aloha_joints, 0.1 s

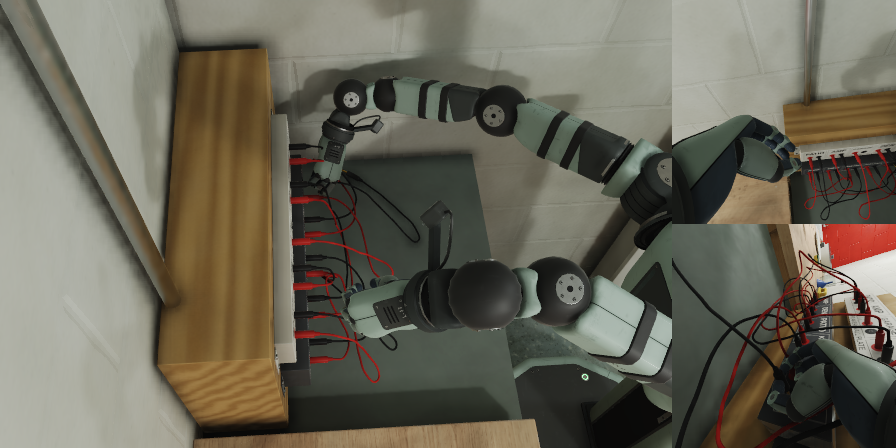R joints 95 42 29 31 -28 -64 -105, 637 -416 145, 42 -3 -91, 11 99 2, 2, tips 14 28 91, 17 47 93, 5 38 53, -9 36 47. L joints 154 -1 34 49 31 -63 28, 585 25 587, 4 -61 -79, -92 -33 20, 9, tips 13 -29 105, 18 -50 105, 3 -50 105, -10 -51 102. Torso joints 750. Base. Camera 639 380 1363, -2 -50 -87, -100 6 -1
[2.681, -0.018, 0.585, 0.849, 0.535, -1.095, 0.497, 0.11, 0.013, -0.029, 0.105, 0.018, -0.050, 0.105, 0.003, -0.050, 0.105, -0.010, -0.051, 0.102, 1.664, 0.731, 0.503, 0.542, -0.493, -1.116, -1.837, 0.02, 0.014, 0.028, 0.091, 0.017, 0.047, 0.093, 0.005, 0.038, 0.053, -0.009, 0.036, 0.047, 0.750, 0.000, 0.000, 0.000]

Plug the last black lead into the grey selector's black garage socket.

[2.681, -0.017, 0.586, 0.850, 0.535, -1.094, 0.497, 0.11, 0.013, -0.028, 0.105, 0.018, -0.051, 0.106, 0.004, -0.050, 0.105, -0.010, -0.051, 0.102, 1.636, 0.719, 0.541, 0.498, -0.471, -1.141, -1.851, 0.00, 0.015, 0.036, 0.088, 0.017, 0.039, 0.088, 0.005, 0.038, 0.053, -0.009, 0.036, 0.047, 0.750, 0.000, 0.000, 0.000]
